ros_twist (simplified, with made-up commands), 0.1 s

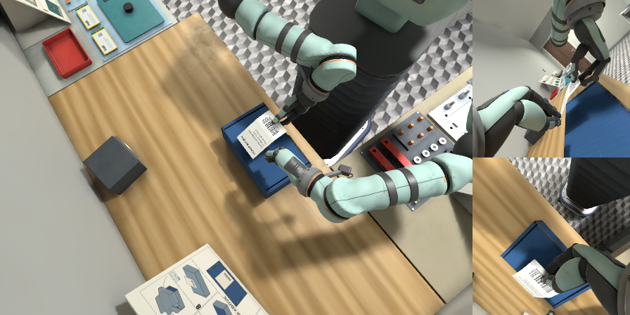R 445 4 144, 92 -23 -31, -30 7 -95, 0, tips 14 34 103, 18 40 105, 4 41 104. L 524 65 145, 2 -50 -87, -3 87 -50, 0, tips 12 -35 104, 18 -42 105, 3 -41 105. Base. Camera 730 184 841, -20 -26 -95, -69 72 -5

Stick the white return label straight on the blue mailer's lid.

right_twist: {linear: {x: 0.011, y: -0.021, z: -0.032}, angular: {x: -0.10, y: 0.17, z: 0.00}}
right_gripper: {position: 0.000}
right_thumb: {thumb_x: 0.000, thumb_y: 0.000, thumb_z: 0.000}
right_index: {index_x: 0.000, index_y: 0.000, index_z: 0.000}
right_middle: {middle_x: 0.000, middle_y: 0.000, middle_z: 0.000}
left_twist: {linear: {x: -0.005, y: -0.016, z: -0.006}, angular: {x: 0.00, y: 0.00, z: 0.00}}
left_gripper: {position: 0.000}
left_thumb: {thumb_x: 0.000, thumb_y: 0.000, thumb_z: 0.000}
left_index: {index_x: 0.000, index_y: 0.000, index_z: 0.000}
left_middle: {middle_x: 0.000, middle_y: 0.000, middle_z: 0.000}
cmd_vel: {linear: {x: 0.000, y: 0.000}, angular: {z: 0.00}}
